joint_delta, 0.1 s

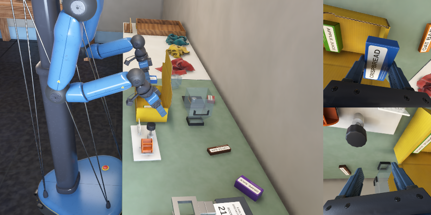R joints -6 -23 134 13 -79 -22, 390 -136 154, 49 27 -83, -48 88 0, 66. L joints -9 -26 138 -7 -96 14, 324 205 138, 28 8 -96, -13 99 4, 54. Torso joints 746. Base. Camera 331 -1194 837, 5 84 -54, 100 -1 9

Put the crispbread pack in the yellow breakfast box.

R501501499501500499500 L388520474488513599498 B500500500
